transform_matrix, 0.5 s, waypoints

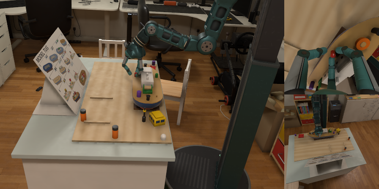R 460 83 101, -1 -1 -100, -94 -35 1, 26, tips 0 -23 151, 19 11 152, -17 10 151. Base. Camera 105 1292 716, 21 -84 -51, -96 -28 6
matrix: 0.347 -0.938 -0.012 0.460 -0.938 -0.347 -0.006 0.083 0.002 0.013 -1.000 0.101; gripper: 0.026; thumb: 0.000 -0.023 0.151; index: 0.019 0.011 0.152; middle: -0.017 0.010 0.151
base: 0.000 0.000 0.000

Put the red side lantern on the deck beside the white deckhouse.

matrix: 0.348 -0.938 -0.012 0.459 -0.938 -0.348 -0.007 0.083 0.002 0.013 -1.000 0.101; gripper: 0.021; thumb: 0.000 -0.018 0.153; index: 0.017 0.009 0.154; middle: -0.015 0.008 0.155
